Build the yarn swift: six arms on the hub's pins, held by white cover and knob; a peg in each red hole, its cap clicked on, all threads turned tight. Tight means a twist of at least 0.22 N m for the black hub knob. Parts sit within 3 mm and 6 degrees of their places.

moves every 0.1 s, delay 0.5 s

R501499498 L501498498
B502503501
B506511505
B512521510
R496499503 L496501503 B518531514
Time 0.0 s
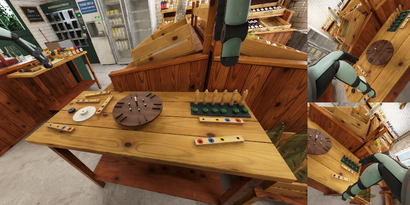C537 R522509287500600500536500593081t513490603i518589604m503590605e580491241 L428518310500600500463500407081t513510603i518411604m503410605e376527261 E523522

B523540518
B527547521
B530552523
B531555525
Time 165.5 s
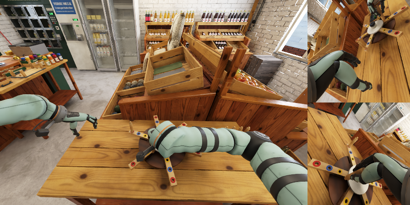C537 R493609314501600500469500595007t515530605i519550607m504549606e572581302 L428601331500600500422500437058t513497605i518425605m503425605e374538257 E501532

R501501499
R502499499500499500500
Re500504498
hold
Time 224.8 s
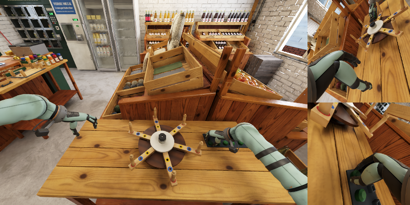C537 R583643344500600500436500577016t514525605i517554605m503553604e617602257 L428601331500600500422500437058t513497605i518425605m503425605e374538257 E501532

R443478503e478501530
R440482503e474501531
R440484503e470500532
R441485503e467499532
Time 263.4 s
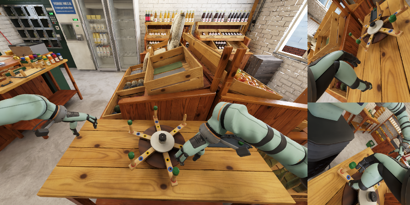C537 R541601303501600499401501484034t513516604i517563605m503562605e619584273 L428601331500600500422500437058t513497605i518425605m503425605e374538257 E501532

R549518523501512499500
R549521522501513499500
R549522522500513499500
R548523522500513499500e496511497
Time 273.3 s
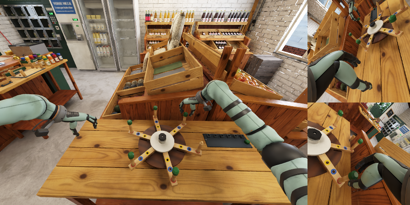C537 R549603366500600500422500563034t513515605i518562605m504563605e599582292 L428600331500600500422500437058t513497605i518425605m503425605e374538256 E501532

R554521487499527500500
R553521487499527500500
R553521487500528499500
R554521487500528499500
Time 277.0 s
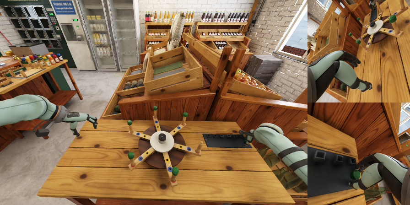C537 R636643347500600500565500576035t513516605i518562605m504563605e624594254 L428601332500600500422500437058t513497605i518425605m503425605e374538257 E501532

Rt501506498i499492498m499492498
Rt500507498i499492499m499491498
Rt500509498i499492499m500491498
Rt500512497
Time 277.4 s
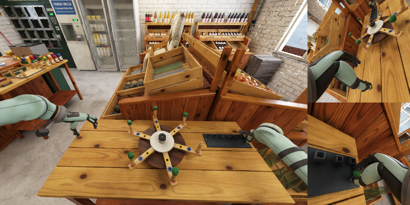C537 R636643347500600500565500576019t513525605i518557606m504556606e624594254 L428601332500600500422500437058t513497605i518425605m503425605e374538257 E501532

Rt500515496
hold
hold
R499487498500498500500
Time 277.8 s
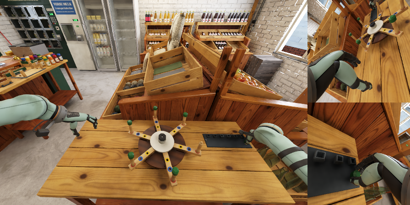C537 R636643347500600500565500576017t514523605i517553606m502552605e624594254 L428601332500600500422500437058t513497605i518425605m503425605e374538257 E501532

R495476497500494500500
R481469493500487500500
R465466489500480500500
R453468486500475500500
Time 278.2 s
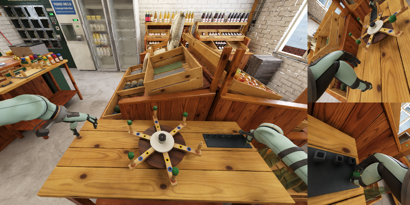C537 R636643347500600500565500576016t514524605i517553606m503552606e624594254 L428601332500600500422500437058t513497605i518425605m503425605e374538257 E501532

R447473484500474500500
R444475483500474501500
R444475484499473501500
R445476484499473501500
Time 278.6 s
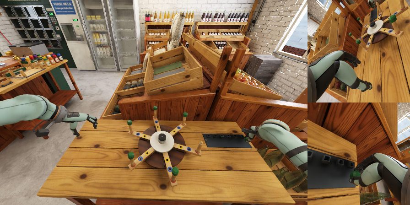C537 R628632344500600500550500587016t514524605i517553606m503552606e628589250 L428601332500600500422500437058t513497605i518425605m503425605e374538257 E501532

R444476483499473501500
R444475483500474501500
R445475483500474501500
R445475483499473501500e495497521
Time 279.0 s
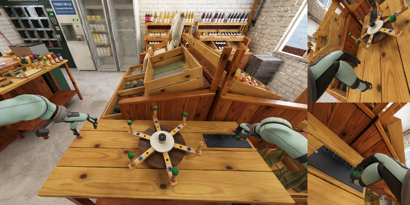C537 R601619337501600500507500600016t514524605i517553606m503552606e632583247 L428601332500600500422500437058t513497605i518425605m503425605e374538257 E501532

R445475484499473501500
R449480485500476501500
R457486487500480501500
R472497491500486501500
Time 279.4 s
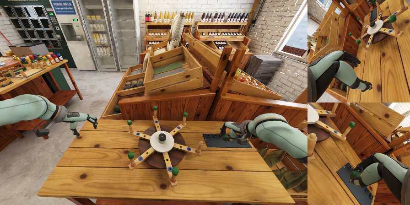C537 R580611331501600500473500596016t514524605i517553606m503552606e632579251 L428601332500600500422500437058t513497605i518425605m503425605e374538257 E501532

R487506496500493501500
R496506498500497501500
hold
hold
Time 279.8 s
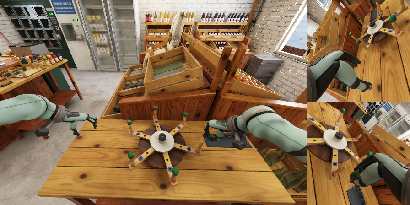C537 R557602324501600500440500580016t514524605i517553606m503552606e628578262 L428601332500600500422500437058t513497605i518425605m503425605e374538257 E501532

hold
R499500499
R499502499
R500503499
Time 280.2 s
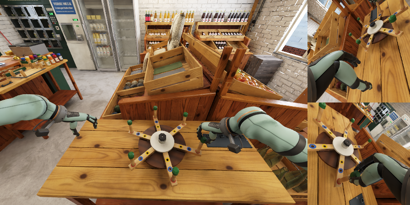C537 R555605323500600500436500577016t514524605i517553606m503552606e627581263 L428601331500600500422500437058t513497605i518425605m503425605e374538257 E501532

R500504499
R500504499
R500504499e497508499
R500503498
R500502498
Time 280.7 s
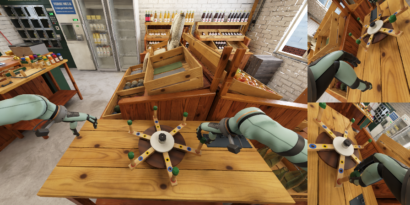C537 R555606323500600500436500577016t514524605i517553606m503552606e627582262 L428601332500600500422500437058t513497605i518425605m503425605e374538257 E501532

hold
hold
hold
hold
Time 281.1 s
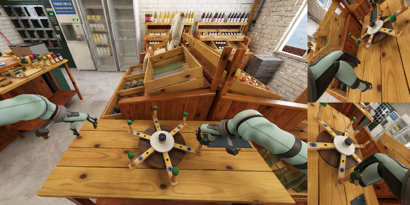C537 R555608323500600500436500577016t514524605i517553606m503552606e626584262 L428601332500600500422500437058t513497605i518425605m503425605e374538257 E501532

hold
R501499498
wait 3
Rt499502500i500500499m500501500 L510497503500500499500
R500498499t500499500i500499500m500499500 L522495509501500498500
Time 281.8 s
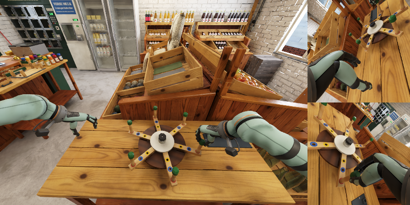C537 R555609323500600500436500577016t513524605i517553606m503552606e626584261 L428601332500600500422500437058t513497605i518425605m503425605e374538257 E501532

Ri500501500m500501500 L535492515502500496500
Rt500499500i500501500m500501500 L545491520502500494500
Rt500499500i500502500m500502500 L551490523502500493500e520505537
R501498499500499500500t500498500i500503500m500503500 L553489523502500493500
Rt500493499i500508499m500508499 L552489522502500493500
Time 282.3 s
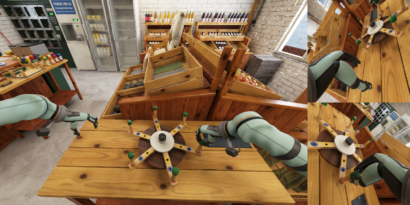C537 R555609323500600500436500577018t513523605i517554606m503553606e626584262 L431600333501600500422501437058t513497605i518425605m503425605e375539260 E501532

Rt500494499i500508499m500508499 L548492520502500494500
R500493499501497503500t500496499 L536500515502500495500
R500486499502493506500i500502500 L522507509502500496500
R501479498503489509500m501501500 L509506503
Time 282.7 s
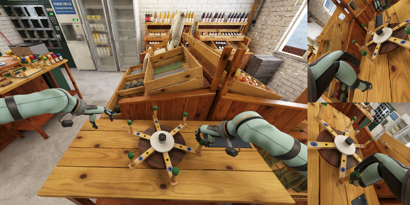C537 R555609323500600500436500577022t513521605i518556606m503555606e626584261 L454596344511599503423510437058t513496605i518425605m503425605e383542275 E501532

R501475498503486511500m501500500 L502501500
R503479500503487510500
R504486502503490507500
R502492501502495504500
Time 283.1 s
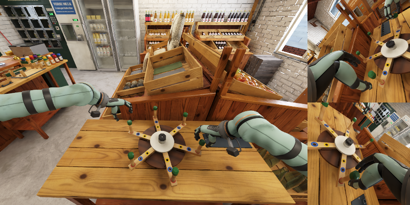C537 R555607323497600501433497574035t513516605i518563605m503563606e626584260 L469596351518598504423516438059t513496605i518425605m503425605e391545286 E501532

hold
hold
hold
hold
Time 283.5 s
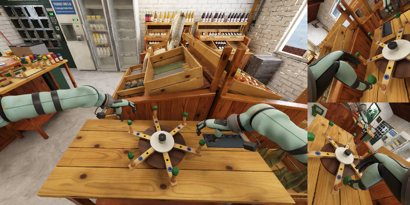C537 R556598323482598503422484560035t513516604i518563605m504563606e628583258 L471597352519598505424518438059t513496605i518425605m503425605e391546287 E501532

hold
L499498498
hold
hold
hold
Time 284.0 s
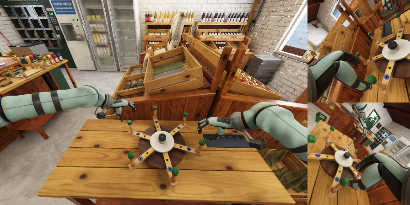C537 R556597324480598504421482558035t513516604i518563605m504563606e628584257 L470597351519598505424518438059t513496605i518425605m503425605e391546286 E501532

Lt504497500i500497500
Lt526483499i501487498m500491501
L500499499t544462489i503471490m500473498
Lt543443473i504463481m500460492
Lt517435461i504468480m500460484
Lt493447465m500471482
Lt485468478i501491491m500485488
Lt490487490i499500500m500495495
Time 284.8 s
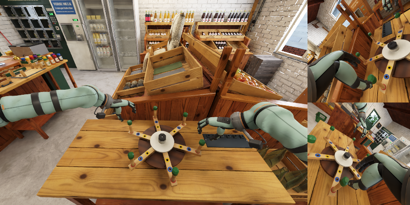C537 R556597324480598504421482558035t513516604i518563605m504563606e628584257 L470597351519598505424518438057t527489605i518418605m503421606e391546286 E501532

Lt496503503i495518515m500518512
Lt495517510i491546525m500559516
Lt487530512i493568520m501584489
Lt476538504i497561508m502570466
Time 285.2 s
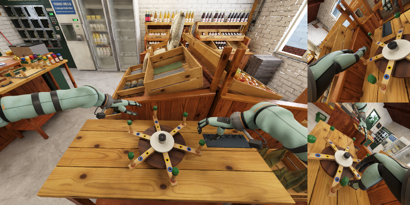C537 R556597324480598504421482558035t513516604i518563605m504563606e628584257 L470597351519598505424518438027t553417565i522381584m503374589e391546286 E501532

Lt475533496i500537499m502536462
Lt481523494i501514498m501509479
Lt490512497
Lt497504499i500501500m500500495
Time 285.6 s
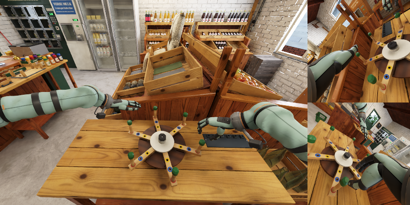C537 R556597324480598504421482558035t513516604i518563605m504563606e628584257 L470597351519598505424518438000t544428572i514419606m503428604e391546286 E501532

Rt503502500i500503500 Lt499502499i500503499
Rt523513499i501518499m500510502 Lt498501499i500504499m500500497
Rt540531489i503539492m500529501
Rt541547474i504547482m500549493
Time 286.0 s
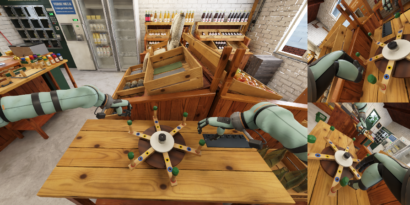C537 R556597324480598504421482558035t513516604i518563605m504563606e628584257 L470597351519598505424518438000t521459569i514455606m505463567e391546286 E501532

Rt520556463i504540478m500551483
Rt496548465i502521484m500534483
Rt487530478i501509491
Rt493510492i499500500m500504497
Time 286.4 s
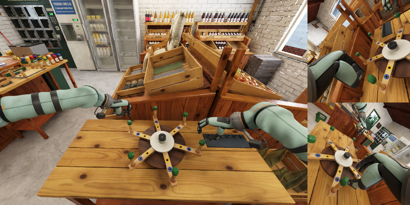C537 R556597324480598504421482558038t533525604i518580605m504573608e628584257 L470597351519598505424518438000t518462568i514459605m505463562e391546286 E501532

Rt496497503i495482515m500482511
Rt495483510i492454524m500442512
Rt486471511i493431519m501418485
Rt476463504i497439507m502433462
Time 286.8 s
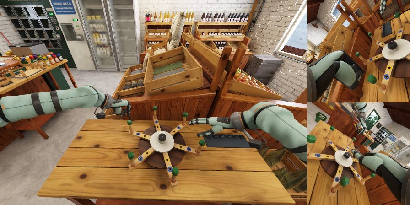C537 R556597324480598504421482558027t556580567i522617585m503621593e628584257 L470597351519598505424518438000t517462568i514460605m505463562e391546286 E501532

Rt475467497m502467460
Rt481476494i501485497
Rt490489497i501493498
Rt497496498m500500497
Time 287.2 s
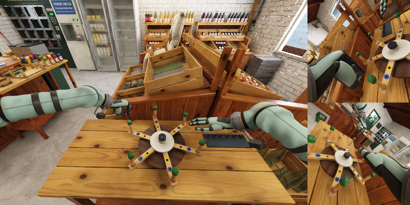C537 R556597324480598504421482558000t547577570i516591603m503587606e628584257 L470597351519598505424518438000t517462568i514460605m505463562e391546286 E501532

R500502499t499498498 L500502499
R500509499t499499499i500499500 L500509499
R500513498t499499499e496513497 L500513499
R501513498t499499500 L500513499
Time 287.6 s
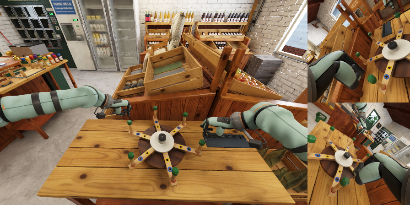C537 R556597324480598504421482558000t520540569i514542605m505537564e628584257 L470597351519598505424518438000t517462568i514460605m505463562e391546286 E501532

R500508499t499499500 L500508499
R500502499
Ri500501500
hold
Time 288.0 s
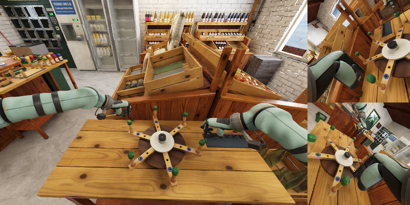C537 R556601323480598504421482558000t519538568i514540605m505537562e627586256 L470601351519598505424518438000t517462568i514460605m505463562e391548287 E501532

L499499499
R500499499
Ri500501501
R500502499 L500501499
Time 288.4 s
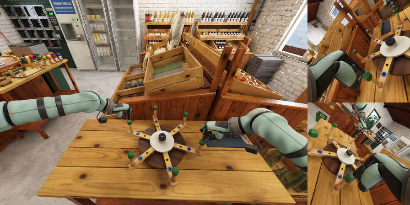C537 R556603323480598504421481558000t518537568i515539604m505537562e627588255 L471603351519598505424518438000t517462568i514460605m505463562e391549287 E501532

R500507499 L499507500
R500509499i500501500 L499510501
R499507500 L499508501
R499509501i499502501 L499511501
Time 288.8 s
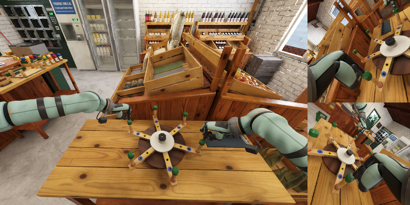C537 R556603323480598504421482558000t518537568i515538604m505537562e627588255 L470603351519598505424518438000t517462568i514460605m505463562e391549287 E501532

R500511502 L499513502
R500512503499499499500 L499514502
R499513504 L498516502
L498517503
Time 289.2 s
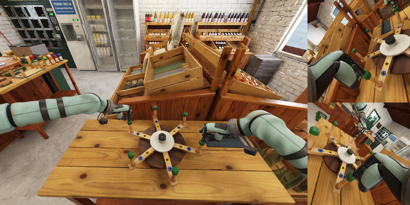C537 R556606324480598505421481558000t518537568i515538603m505537562e626590256 L470605353519598506424519438000t517462568i514459605m505463562e392551289 E501532

R500514504i499503501
R500515504 L499518503
hold
Ri499504501
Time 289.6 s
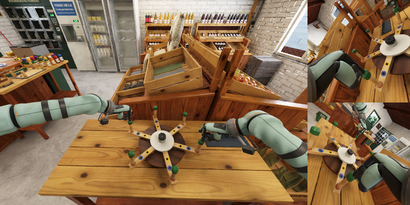C537 R556606326479598505420480557000t518537568i515538604m505537562e625591258 L470606354520598507424520438000t517462568i514459605m505463562e392552290 E501532

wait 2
R500504503i499503501 L498507503
R500493505 L499495500498501502500
R497480516i499503501 L502482489499506501500
R494470527i499503501 L505471471500512501500
R491477537i500501500 L508477452500517501500
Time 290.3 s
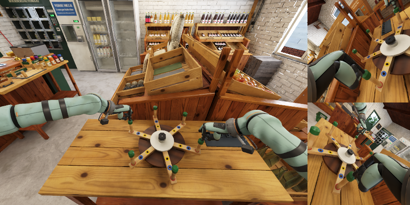C537 R556606326479598505420480557000t518537568i515538604m505537562e625591259 L471606355521598507424520438000t517463568i514460605m505463562e392552291 E501532

R490490547e472499543 L510490440500520500500
R489497555i500499500e465502544 L511498439500521500500
R488501557i500499500 L511501441499521500500
R489505552 L511505446498519499500
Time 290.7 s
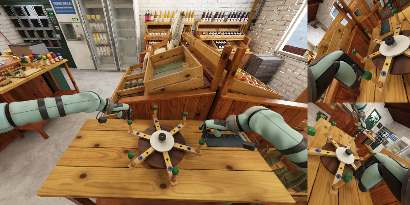C537 R555600328480598503420482557000t518537568i514540605m505537562e624584262 L471601348519598504420518442000t517463568i514460605m505463562e389548284 E501532

R492509543i500499500 L510508453498517499500
R495513526 L506512469499513500500e500508501
R498515509 L503514485500509500500e501509503
R500509501 L502509494
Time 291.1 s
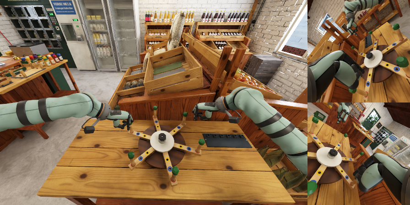C537 R550597354480598503420482557000t518537568i514541605m505537562e611584282 L476598322519598499406518471000t517463568i514460605m505463562e385548280 E501532

hold
L500500499
hold
hold
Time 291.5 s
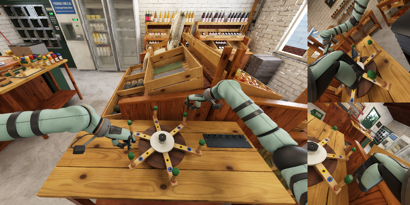C537 R548601366480598503420482557000t518537568i514540604m505537562e602584289 L479602308519598495402518489000t517463568i514460605m505463562e384551278 E501532

hold
L501499499
hold
hold
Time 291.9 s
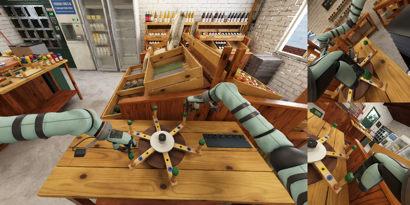C537 R548603367480598504420482557000t518537568i515540604m505537562e602585289 L479604308519598494402518491000t517463568i514460605m505463562e384552279 E501532

hold
R500503499 L501502499
R499509499 L501507500
R499511500 L501509500
R500509500 L500508500
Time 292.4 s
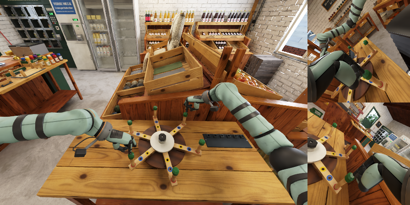C537 R548603367480598504420482557000t518537568i515540604m505537562e602585289 L479604308519598494402518491000t517463568i514460605m505463562e384552279 E501532

R501511501 L499510502
R501514503i500502501 L499511503i500498501
R501515503 L499512503
R500516503 L499513504499501501500
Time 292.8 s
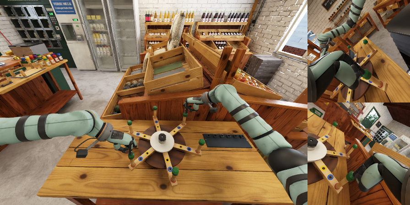C537 R547605367480598504420481557000t518537568i515539604m505537562e601586289 L480606309519598494402518491000t517463568i515461604m505463562e385553280 E501532

L499514504
R501517503i499504501 Li499497501
R502518503i499505502
hold
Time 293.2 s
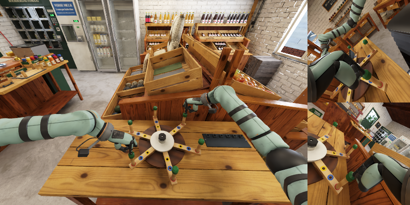C537 R547606369479598505420480557000t518537568i515538604m505537562e600587291 L480606311520598495402519491000t517463568i515461604m505463562e385554282 E501532

Ri499504501 Li499496501
Ri499504501
Li499496501
Ri499506502 Li499497501
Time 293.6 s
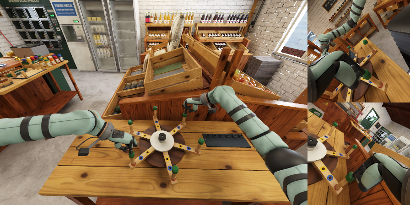C537 R547606370479598505420480557000t518537568i515538604m505537562e600587292 L480606311520598494402519491000t517463568i515461604m505463562e385555283 E501532

Ri498507503
R501512503 L500508503
R501502503 L500498503
R494490505i499504501 L507486501i499496501
R481476507i499504501 L519473495500501500500
R466473508i499500500 L533473485501502500500i500499500
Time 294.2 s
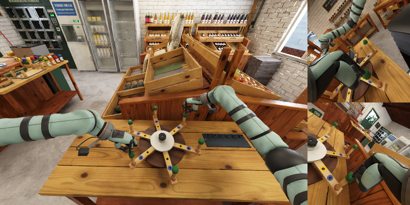C537 R547606370479598505420480557000t518537568i515538603m505537562e600587292 L480606311520598494402519491000t517463568i515461604m505463562e385555283 E501532

R453484509i500497499 L547485478501503500500
R446494513 L554495477500503500500i500499500
R444499517 L556499478500503500500
R447503517i500499500 L554502481500503499500i500499501e549499531
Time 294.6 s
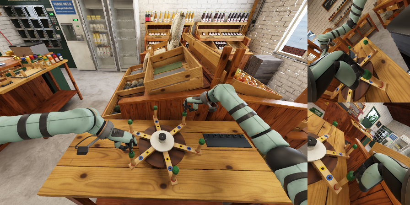C537 R543601369480598503420482557000t518537568i514543605m505537562e598583291 L483600308519598493402518492000t517463568i514459605m505463562e386550281 E501532

R452507514i500499500 L549506482500503499500
R465510509 L535510485
R482513503 L518514491500501499500
R494512499 L506513496
